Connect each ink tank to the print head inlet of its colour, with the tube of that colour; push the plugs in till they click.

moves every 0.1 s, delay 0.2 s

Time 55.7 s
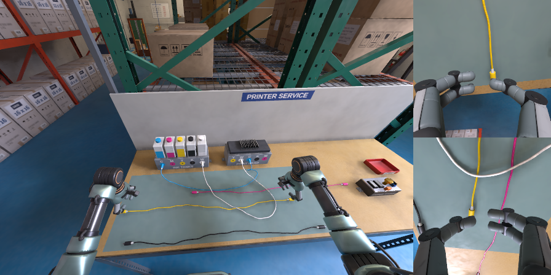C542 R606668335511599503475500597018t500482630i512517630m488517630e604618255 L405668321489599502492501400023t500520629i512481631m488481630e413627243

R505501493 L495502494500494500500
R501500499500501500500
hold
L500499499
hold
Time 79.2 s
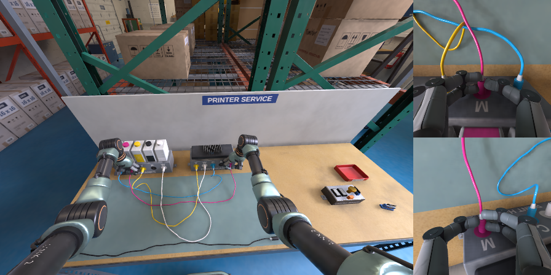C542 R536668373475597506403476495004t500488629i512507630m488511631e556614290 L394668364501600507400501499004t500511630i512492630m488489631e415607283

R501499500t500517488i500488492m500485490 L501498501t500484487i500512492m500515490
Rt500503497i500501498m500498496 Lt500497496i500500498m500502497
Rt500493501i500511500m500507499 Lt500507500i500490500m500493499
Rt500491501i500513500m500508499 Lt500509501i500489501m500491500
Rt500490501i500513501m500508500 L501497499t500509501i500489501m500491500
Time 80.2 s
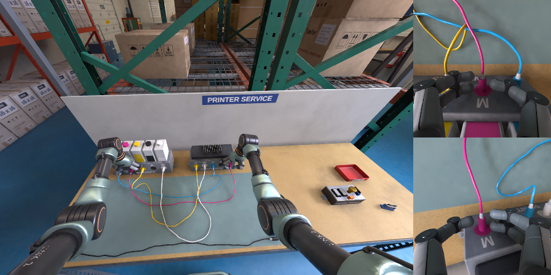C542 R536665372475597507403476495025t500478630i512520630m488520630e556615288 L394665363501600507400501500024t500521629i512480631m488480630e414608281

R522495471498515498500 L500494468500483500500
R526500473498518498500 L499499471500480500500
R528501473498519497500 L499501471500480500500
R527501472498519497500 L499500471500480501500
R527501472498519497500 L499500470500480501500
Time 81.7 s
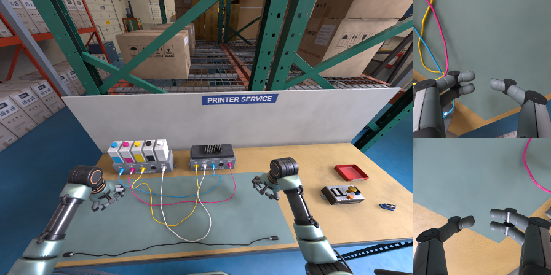C542 R572661332498599510433491574023t500479630i512520630m488520630e585629251 L392661320492600506442500419023t500520630i512481631m488480631e394617238

R528501472498519498500 L499500470500480500500
R527501473498519497500 L499500470500480500500
R526501473498518497500 L498500471501480500500
R527500473498519497500 L498501471501479500500
R527500473498519497500 L498501470500479500500
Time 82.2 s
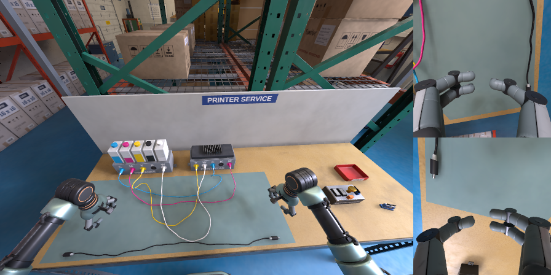C542 R586662318506600506461497592023t500479630i512520630m488520630e605620239 L391662304489599503474500403023t500520630i512481631m488480631e383608225

R525500476499517497500 L498500473500481500500
R516500484499512498500 L499499482500488500500
R506500493
L500500499500499500500
L499500500
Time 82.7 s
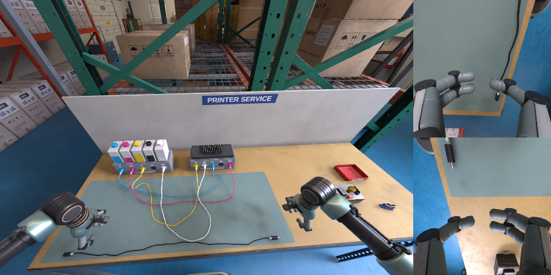C542 R598662306512599501490500600023t500479630i512520630m488520630e624602233 L390662291488599500506501400023t500520630i512481631m488480631e370588218

hold
B499501500
B496508500
B489521500
B481535499
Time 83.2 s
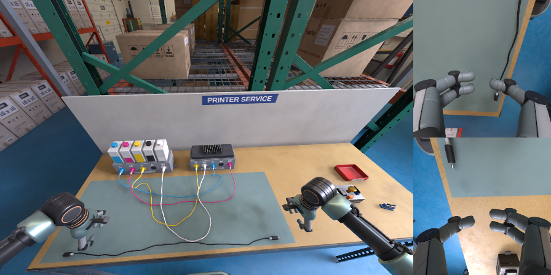C542 R598663305512599500491501600023t500479630i512520630m488520630e625602233 L390662291488599499507500400023t500520630i512481631m488480631e371588218

B475545499
B475548499
B477544499
B482534499
R505502503500500501500 B490518500
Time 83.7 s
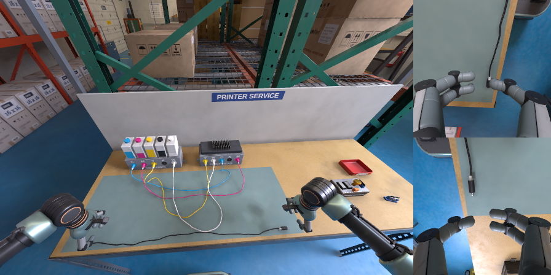C542 R598662305512599501491500600023t500479630i512520630m488520630e625601233 L390663291488599500507501400023t500520630i512481631m488480631e370587218

hold
hold
hold
hold
hold
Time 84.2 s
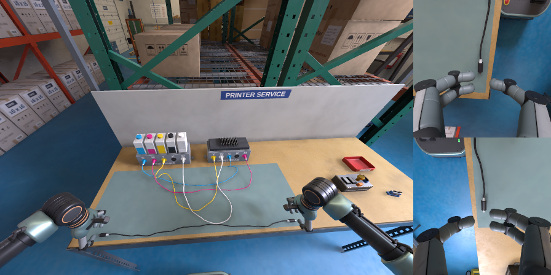C542 R599663306512599501491500600023t500479630i512520630m488520630e626600233 L391662291488599500507501400023t500520630i512481631m488480631e371589218

hold
hold
hold
hold
hold
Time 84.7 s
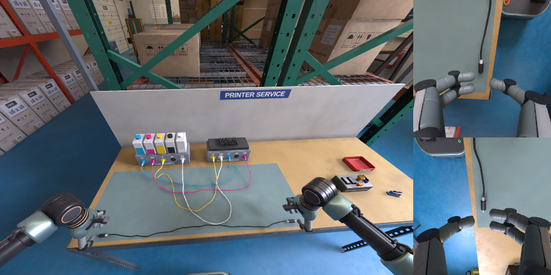C542 R599662305512599501491500600023t500479630i512520630m488520630e626601233 L390663291488599500507500400023t500520630i512481631m488480631e371588218

R500512500 L499512500
R499525501500501500500 L499525501
R499533501 L500532501
R500531501500501499500 L501530501
R500528501 L501528500
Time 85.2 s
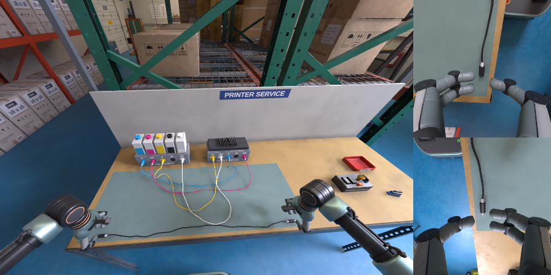C542 R598668306512599501491500600023t500479630i512520630m488520630e620607231 L390668292489599500507500400023t500520630i512481631m488480631e376597216

R500523500 L501523499
R500514499 L500513499
L500504499500500500500
hold
Ri500501502
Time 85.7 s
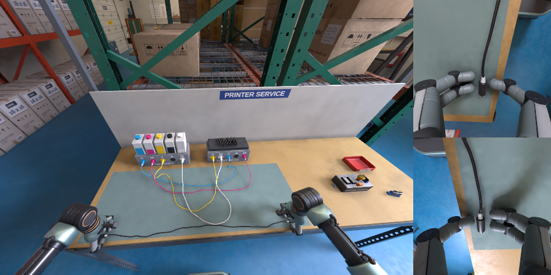C542 R598680307512599500492501600023t500479629i512519629m488520630e609617229 L390680292488599500507500400023t500520630i512481630m488480631e387610214

Rt500503500i500498502m500496500 L500500499t500496500i500503501m500504500
Rt500504500i500497502m500495500 L499501499t500495500i500504501m500505500
R500501497t500504500 L498501498i500504501m500505500
Rt500504500i500497501m500495500 Lt500497500i500504501m500505500
Ri500497501m500495500 Lt500497500i500504501m500505500
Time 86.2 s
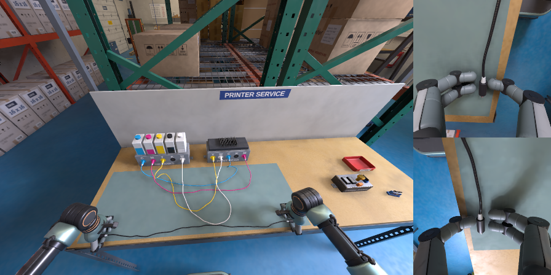C542 R598680307512599501492500600017t500482629i512517629m488516630e609617229 L390680292489599499507500400016t500517630i512484630m488484631e387610215

R500501497500500500500t500503500m500495500 Lt500497500i500504501m500505500
Rt500498500i500497501m500501500 L500501499t500502500i500504501m500500499
Ri500497502m500501500 Li500504501m500499500
Ri500497502 Lt500500499i500499501m500501500
Ri500497502 Lt500490495i500505497m500509496
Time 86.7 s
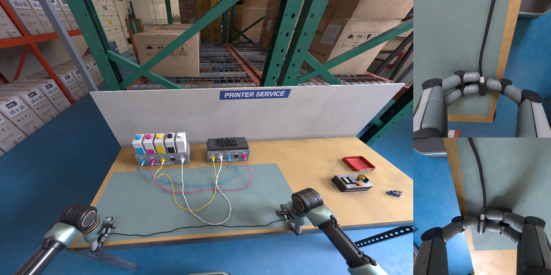C542 R598681307512599501492500600011t500485629i512513629m488513631e610616229 L389680292489599500507500400010t500515630i512489630m488487631e387610214

Ri500497502 Lt500482489i500511493m500516491
Ri500496501 Lt500477483i500517489m500520487
Lt500479484
Ri500496501 Li500517490m500520487
hold
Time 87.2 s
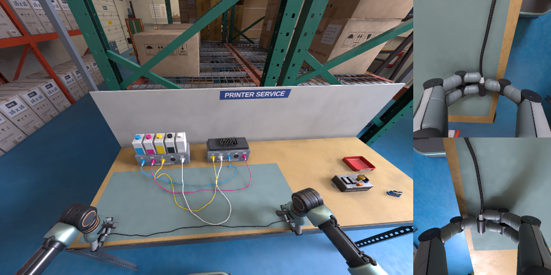C542 R598680307512599501492500600011t500483629i512509629m488513631e610616229 L390681292489599499507500400005t500512628i512491628m488489630e387610214

Rt500501500i500501501m500499500 Lt500479485
R501500498t500510495i500496497m500492496 L501499499
R498494498t500519489i500488493m500485492 L503493500500501500500
R495487501500498500500t500523484i500483489m500481488 L507486503500503500500
R487482510500492500500 L513481512500509500500
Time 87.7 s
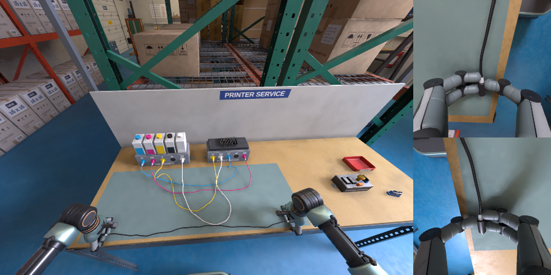C542 R598680306512599501492500600007t500485628i512507629m488512630e610616229 L390680292489599499507500400005t500511628i512491629m488489630e387610214

R481482519500485500500t500520486i500483490m500482489 L519481522501515500500
R477483524500481500500t500517489i500486492m500485491 L522483527501519499500
R476483526500480500500t500516491i500487493m500486493 L524484529501521499500
R477484525500480500500t500516490i500486492 L524485529501520500500
R477484525500480500500m500485492 L524485528501520500500
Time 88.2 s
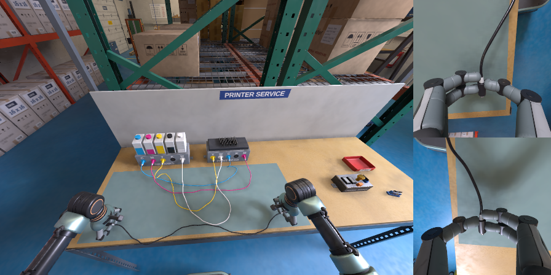C542 R589672315511599503471500596005t500487628i512507630m488511630e603622234 L398672301490599503484501401005t500511628i512491629m488489630e392616220

R476485525500480500500 L524485528501520499500
R476487525500480500500 L523487528501520499500
R475489526500480500500 L524489530501520499500
R476490526500480500500 L525490530501520500500
R477492525500480500500 L524492529501520500500
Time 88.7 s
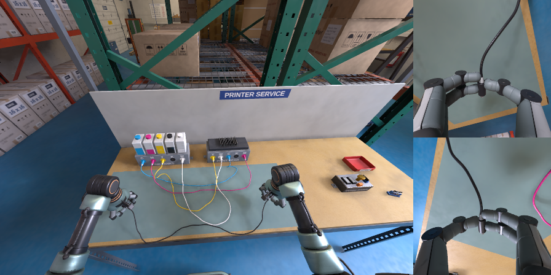C542 R577665328509599507439500579005t500487629i512507630m488511631e585629247 L410665317493599508450503413005t500511628i512491629m488489630e409627234

R478494524501480500500 L522494526501520499500
R478495523501480500500 L522495525502520499500
R478496523501481500500 L522496526502520499500
R478497523500481500500 L522498527501520499500
R478499524500480500500 L522499528501520499500
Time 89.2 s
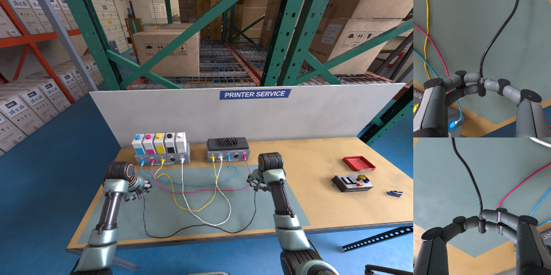C542 R565662341506599510415500553005t500487629i512507630m488511631e569630259 L423662332498599511423505437005t500511628i512491629m488489630e425630248

R477500525500480500500 L523499528502520499500
R477500524501481500500 L523500527502520500500
R477499524501480500500 L523500528501520500500
R477500524501480500500 L523499528501520499500
R477500525500480500500 L523499528501520499500
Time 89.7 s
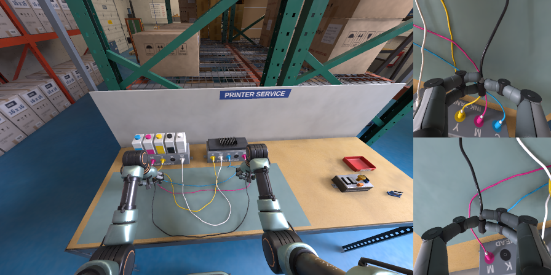C542 R553662354503599512402500520005t500487629i512507630m488511631e557627270 L434662346503599513405507468005t500511628i512491629m488489630e437627261

R478500523500481500500 L522500526502519499500
R486499514500488500500 L513500516501512500500
L505499505
hold
L500498497
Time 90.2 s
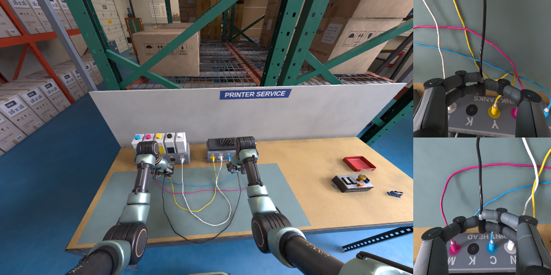C542 R543662364500599511400501491005t500487629i512507630m488511631e550620279 L444662358508599512400508497005t500511628i512491629m488489630e443621272

hold
hold
hold
L499500499
hold
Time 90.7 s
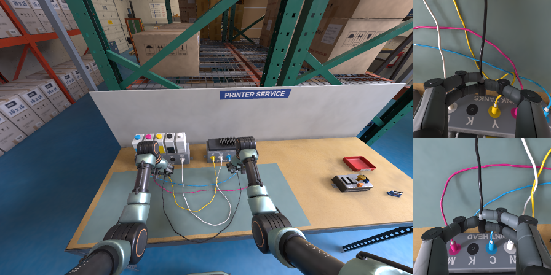C542 R543662365499599511400500491005t500487629i512507630m488511631e550621280 L444662358508599512400508496005t500511628i512491629m488489630e443621273

hold
hold
hold
B503497500
B511490501
R501499500 B519482501
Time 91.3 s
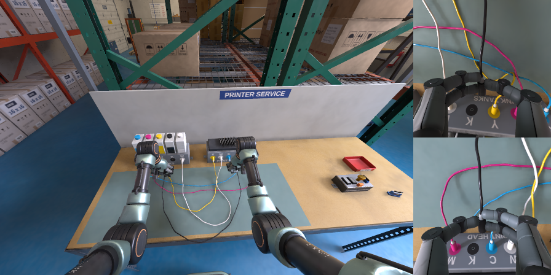C542 R543662365499599512400500491005t500487629i512507630m488511631e550621280 L444662358508599512400508496005t500511628i512491629m488489630e443621273

L503500502500500500500 B520480501
L504500503 B513487500
hold
hold
hold
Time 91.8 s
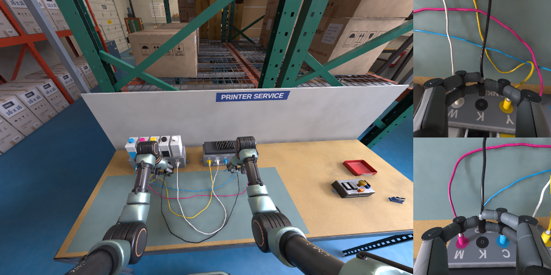C542 R543663364499599511400500491005t500487629i512507630m488511631e549620278 L443663358508599512400508496005t500511628i512491629m488489630e442621271

hold
hold
hold
hold
hold
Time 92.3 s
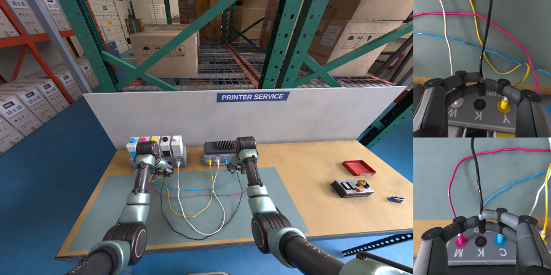C542 R544662365500599512400501491005t500487629i512507630m488511631e551621281 L444662359508599513400509496005t500511628i512491629m488489630e444621274

hold
hold
R500499499
hold
R501501503 L500501503
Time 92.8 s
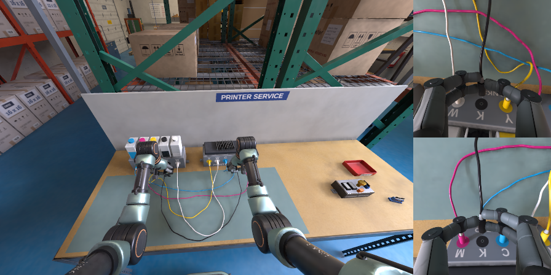C542 R543662365499599512400500491005t500487629i512507630m488511631e551621280 L444662358508599513400508496005t500511628i512491629m488489630e443621273

R500505512498501500500 L500505511498502500500
R499510521497502500500 L499509520496504499500
R498512526496502500500t500517489i500485491m500484491 L499511525495504499500
R499512524497502500500 L498511523496503500500
R499505517t500519487i500483490m500483490 L499505516498502500500
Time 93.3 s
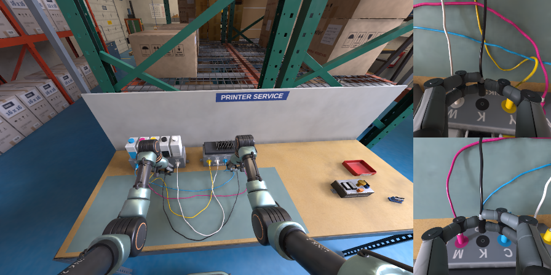C542 R543664370499600509400500493005t500487629i512507630m488511631e551617286 L444665363509599509400509499005t500511628i512491629m488489630e442617279

R500500509500500500500t500521484i500482488m500481487 L500499509
R500497506500500500500t500520486i500483489m500482489 L500497506
R500498507t500517489i500485491m500485491 L500498507
R499498510 L499498510
R499498512m500484491 L499499512
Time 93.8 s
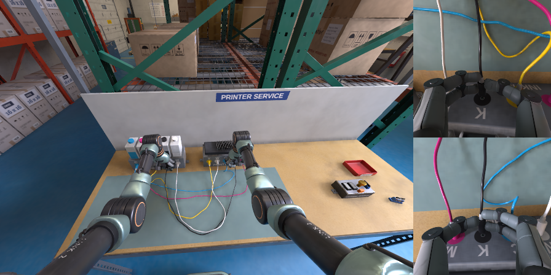C542 R543668378500600506400500494005t500487629i512507630m488511631e551608295 L443668371509599505400509502005t500511628i512491629m488489630e441608288

R499498515t500520486i500483489m500482489 L500498515
R499498519t500522484i500481487m500481487 L499498518
R498498522t500523482i500480486m500479486 L499497522
R498498524 L499497524
R499498521i500480487 Lt500479484i500518489m500521487
